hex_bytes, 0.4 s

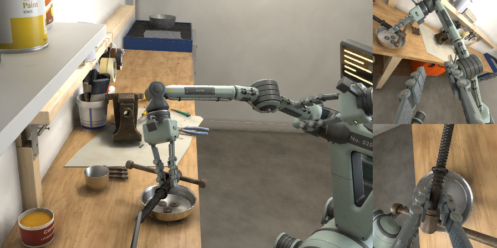R -19 586 1001, 19 84 -51, -88 38 29, 19. L 308 385 1018, -72 43 55, 7 -74 67, 42. Camera 678, 2 39 92, 100 -5 0

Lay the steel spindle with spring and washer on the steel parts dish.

73989C9518977EA850FF7800800800800800800A42
